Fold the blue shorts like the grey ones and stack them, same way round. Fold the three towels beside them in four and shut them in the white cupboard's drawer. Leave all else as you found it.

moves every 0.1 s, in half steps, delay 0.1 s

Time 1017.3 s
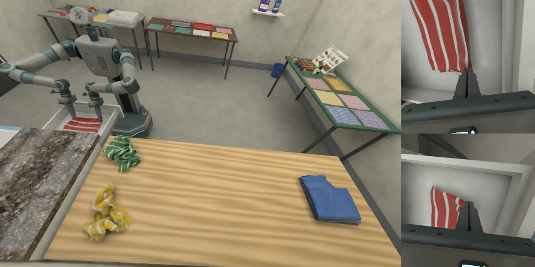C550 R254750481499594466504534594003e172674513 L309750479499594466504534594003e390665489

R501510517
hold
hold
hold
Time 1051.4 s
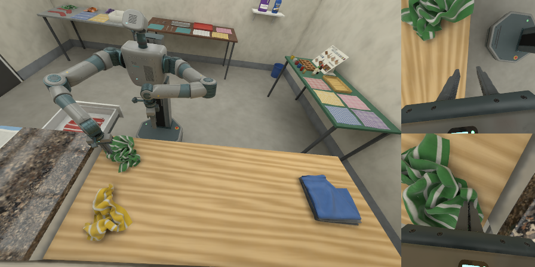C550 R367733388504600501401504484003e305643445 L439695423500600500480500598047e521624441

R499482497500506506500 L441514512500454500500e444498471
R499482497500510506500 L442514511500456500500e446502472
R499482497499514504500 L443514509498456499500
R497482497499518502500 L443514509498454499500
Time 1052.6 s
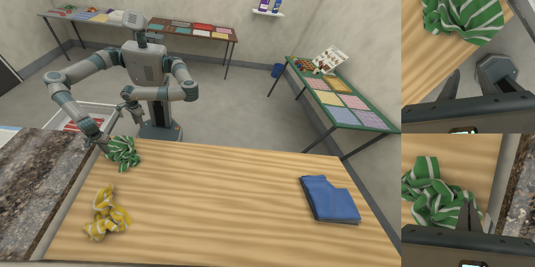C550 R365726384500600500400500510003e308638444 L412703426501600501418500558047e495624430

R492486485498522499500 L446522504497454501500
R492486485498524499500 L448522504499454502500
R494488487497526501500 L451524503499454502500
R494488487499530502500 L453526502500456500500
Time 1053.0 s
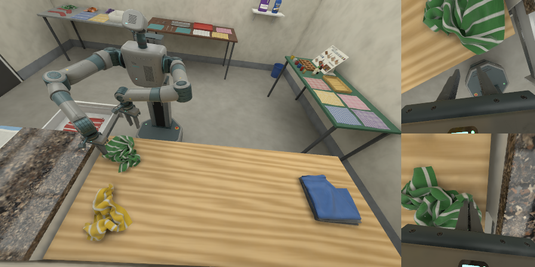C550 R363724381500600500402500522003e309637444 L403706426501600500407501536047e486625428

R495490488500532500500 L456528500500456500500
R495490488500534500500 L455530502500456500500
R495490488500534500500 L456532500497454501500
R495490488500534500500 L456534500497454501500
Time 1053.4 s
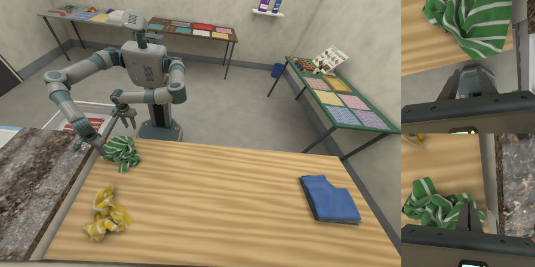C550 R363723379500600500407500536003e310637443 L396710426501600501401501515047e478627426

R495490488500536500500 L458534499497454501500
R497492491500534500500 L463532498500458500500
R497492491500530500500 L467530498500462500500
R498494493498524499500 L475526498500470500500e473514498
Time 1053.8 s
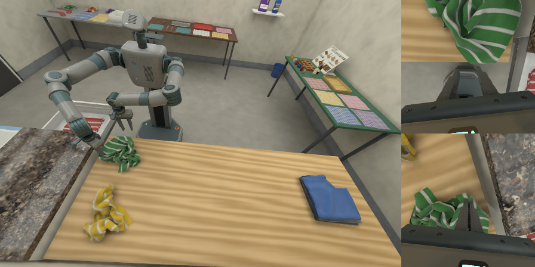C550 R362722376500600500416499555003e311637443 L389716426501600500401501487047e471631425

R499494496498518499500 L482518498499478502500
L489510501499486502500
hold
hold
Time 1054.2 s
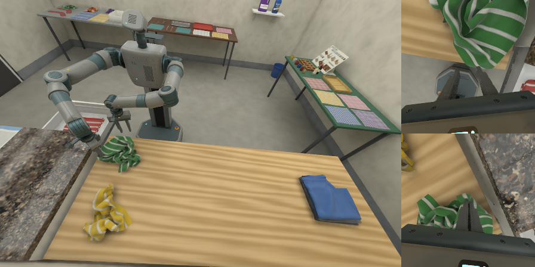C550 R361721375500600500423500564003e311636443 L385720426501600500404501473047e467632425

hold
hold
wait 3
L500498506496506499500
L499498510494514498500
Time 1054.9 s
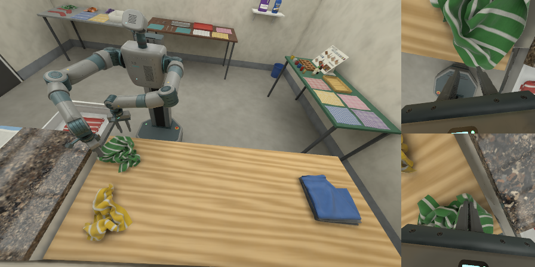C550 R361721375500600500424500565003e311636443 L385720426500600500404500472047e467632425

L498498514491526495500
L498500518489534494500
L497500522487540494500
L497500522485542493500
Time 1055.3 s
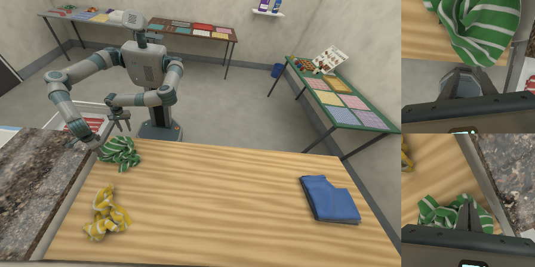C550 R361721375500600500424500565003e311636443 L384720427502600495401501485047e465631425

L497498522485542495500
L495498522485542495500
L495500522487542496500
L495500522487542494500
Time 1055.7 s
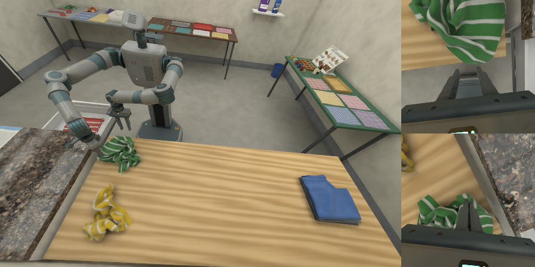C550 R361721375500600500424500565003e311636443 L384720431503599487400504508047e462629426

L496500520485542493500e478484503
L496500520485542493500e475482505
L494500519485542493500
L494500519485542493500
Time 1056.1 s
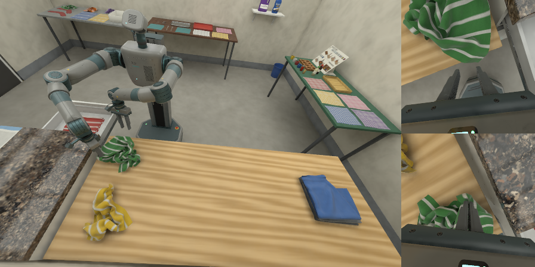C550 R361721375500600500424500565003e311636443 L383721433502598478405509530047e458627426

L494500517485542493500
L495500515485542495500
L495500515485542495500
L496500513485542493500
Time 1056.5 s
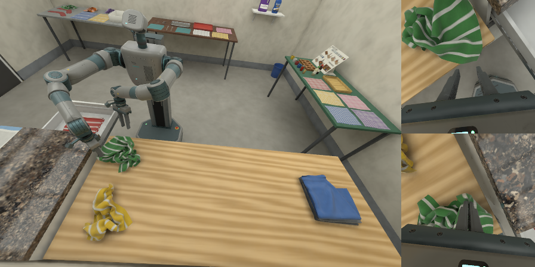C550 R361721375500600500424500565003e311636443 L381721436500595470415515550047e454625427

L496502513483538488500
L496504513478534482500
L494506513475530479500
R499498502 L494506513474528477500
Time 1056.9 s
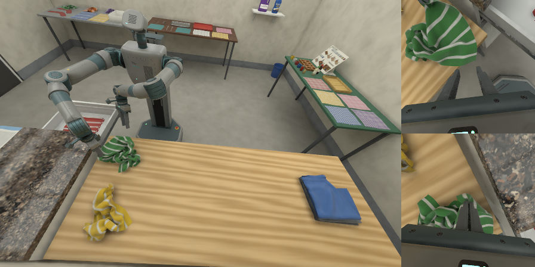C550 R361721375500600500424500565003e311636443 L381722438499592461428526564047e450623428

L494508513474528477500
L494510511472528476503e414492525
L494512511471528478500
L494514511471528478500e423518523
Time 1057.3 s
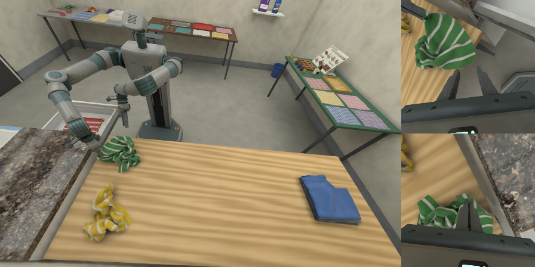C550 R361721375500600500424500565003e311636443 L379723439503585448443544569050e437622431

L494516511472528476500e433542518
L494518511474528477500e445562514
L495518509474528477500e452566512
L495520509473528479500e451558516
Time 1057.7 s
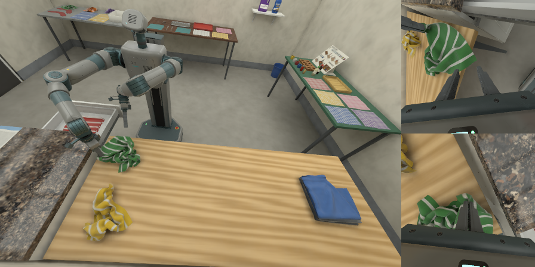C550 R361721375500600500424500565003e311636443 L378726441504576435460561569050e425626435

L495520509471528478500e447560521
L492522510471528478500e451564520
Re512498495 L493522508472528476500e460570519
Re508502496 L494524506474528477500e467574517
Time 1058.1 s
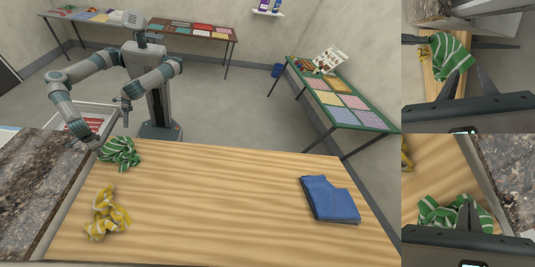C550 R361721375500600500424500565003e311636443 L377730442502565424479575563050e417635438

L494522506475526479500e476574515
L496520505476522482500e486570510
L496516505482518486500e493560508
L496512505485514489500e496544505
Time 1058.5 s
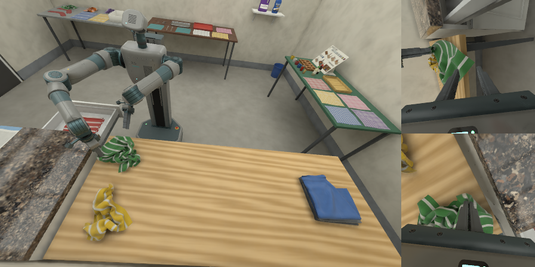C550 R361721375500600500424500565003e312636443 L376733442498554416496584554050e412647440

hold
L501504503
hold
hold
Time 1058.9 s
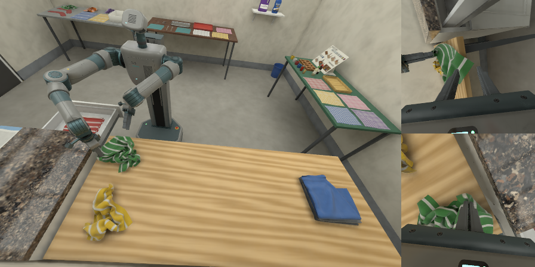C550 R361721375500600500424500565003e312636443 L375735443496550413502587550050e411652441

hold
L501498503
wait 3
L504498501
hold
hold
L499506497496506501508e504512499
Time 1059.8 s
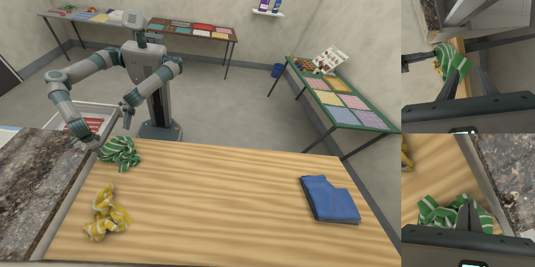C550 R361721375500600500424500565003e312636443 L375735443496550413502587550050e411653441

L496516492491512501520e506524500
L493530483485520501500e513540498
L490536474478526503507e518550497
L490534465475530505500e527552494
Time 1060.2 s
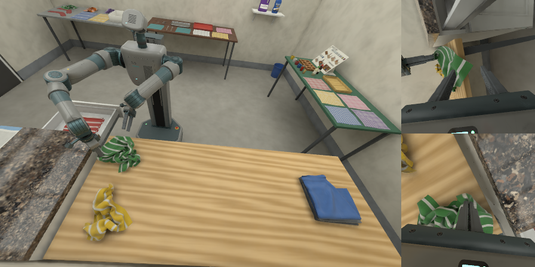C550 R361721375500600500424500565003e312636443 L374738441490545411505589545077e412656441

L492526461475530505500e535544488
L493514456482522503500e546530481
L495506452489514503503e557520474
L496500448496506501500e564516472
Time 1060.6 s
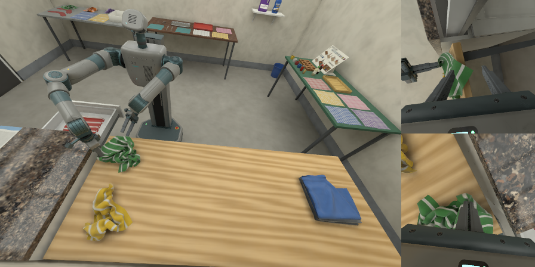C550 R361721375500600500424500565003e312636443 L373742434476534409509594533080e416663440

L497498451e566514473
L497496457e557514479
L499496466e545508483
Le528506490
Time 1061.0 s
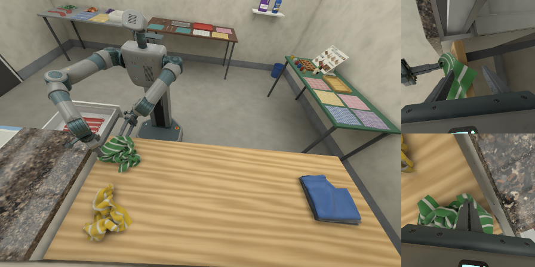C550 R361721375500600500424500565003e312636443 L372742427475533409509594532080e426666436

L499498489
hold
hold
hold
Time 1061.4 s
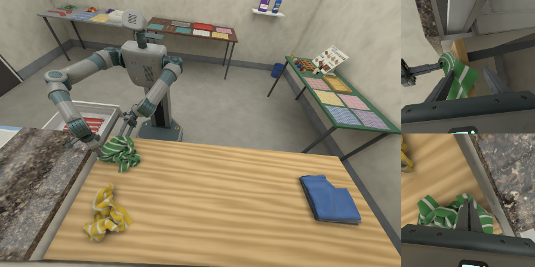C550 R361721375500600500424500565003e311636443 L372742424475533409509594532080e429666435

hold
L501492503499500502497e509502497
L501488503499500502490e516508497
L502484507e520512496
L503486509499500502491e522516497
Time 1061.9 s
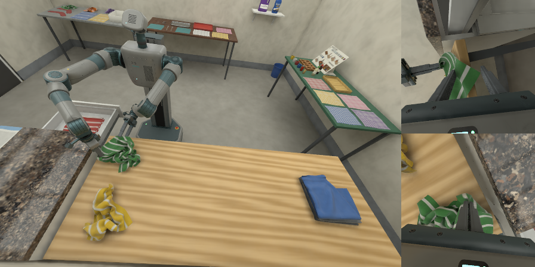C550 R361721375500600500424500565003e312636443 L372741425475533409509594532070e430667434

L505490518e520520498
L505492525500500500492e518528502
L503490528e516530503
L504490527498500499491e514526502
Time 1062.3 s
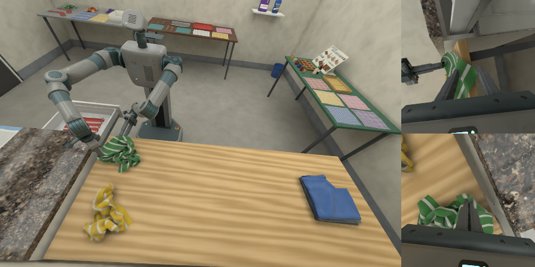C550 R361721375500600500424500565003e312636443 L372740427475533409509594532053e433670434

L505486525e510518501
L505484523499500502491e497502501
L503484524e463466503
L503482518500500500495e432432507
